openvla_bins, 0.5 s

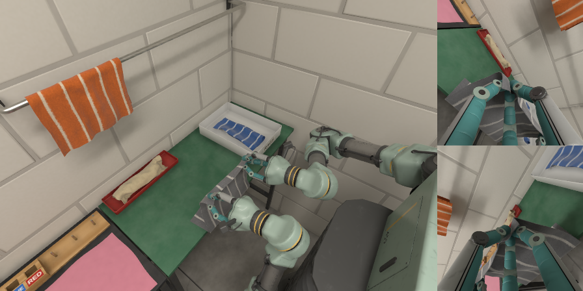R 94 52 785, -75 -23 62, 23 78 58, 0, tips 0 -8 148, 5 5 149, -6 4 148. L -17 156 690, -75 -23 62, -23 -78 -58, 1, tips 0 6 148, 7 -6 148, -8 -6 148. Base. Camera 1625, -3 -70 -72

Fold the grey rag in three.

126 128 130 128 128 128 39 128 128 128 128 128 128 128 128 128 126 128 131 128 128 128 36 128 128 128 128 128 128 128 128 128 128 128 128
